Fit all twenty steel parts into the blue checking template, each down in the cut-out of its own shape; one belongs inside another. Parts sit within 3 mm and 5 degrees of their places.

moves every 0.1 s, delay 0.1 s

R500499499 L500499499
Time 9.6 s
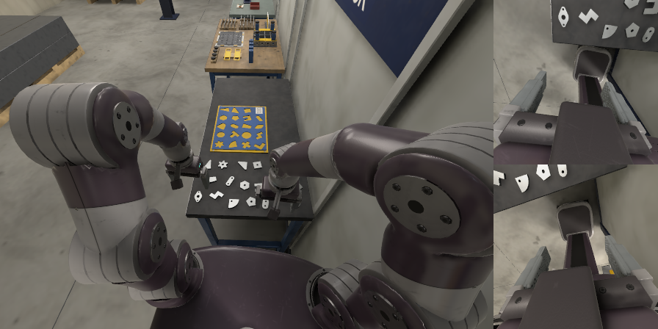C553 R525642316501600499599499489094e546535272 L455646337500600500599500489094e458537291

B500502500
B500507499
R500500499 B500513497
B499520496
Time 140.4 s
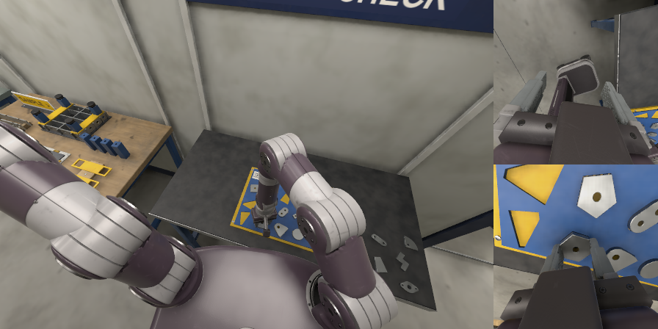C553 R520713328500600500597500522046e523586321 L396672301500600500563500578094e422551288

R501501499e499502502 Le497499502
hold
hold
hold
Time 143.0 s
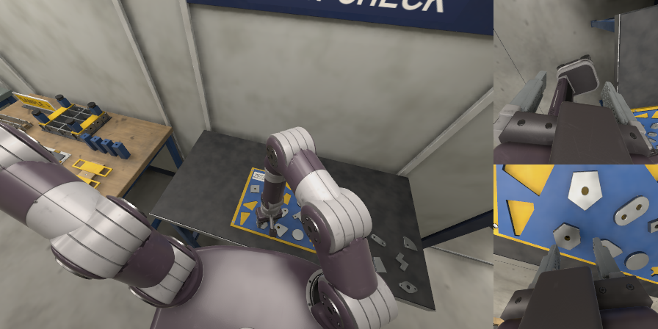C553 R526708326500600500596500529057e527582322 L396673301500600500563500578094e421552289

R560495479500481499500
R563497477500480499500
R563497477500480499500
R563498476500480499500
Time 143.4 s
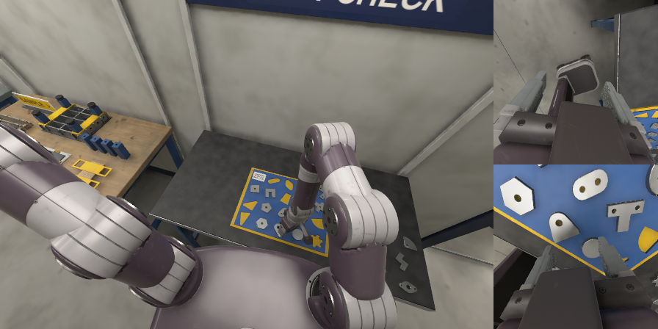C553 R550705318499600500584501554072e547579324 L396673301500600500563500578094e421552289

R564499476500480498500
R564500477500480498500
R564501476500480498500
R563502476500480498500
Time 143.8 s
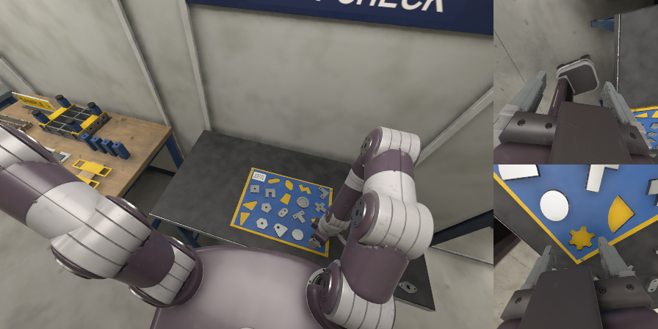C553 R576705309499600500565501576072e577579320 L396673301500600500563500578094e421552289

R563502477500479498500
R563503477499479499500
R563503477499480499500
R563504477499480499500
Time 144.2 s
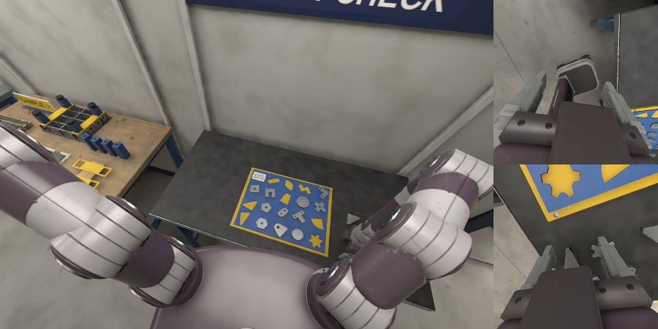C553 R602706300499600500539500592072e603579304 L396673301500600500563500578094e420552289

R563504478500480498500
R558504479500481499500
R552503482500483499500e517509472 Le500500500
R537502488500489499500
